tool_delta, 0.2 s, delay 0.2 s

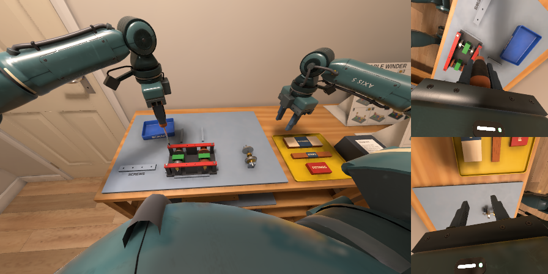R 297 340 395, 0 100 0, 23 0 -97, 50. L -142 274 345, 0 100 0, -36 0 93, 29. Base. Head -18 47. Camera 499, 0 73 68, 100 0 0

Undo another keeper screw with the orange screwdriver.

R500500500 L486496487500500556471 B500500500 E501500
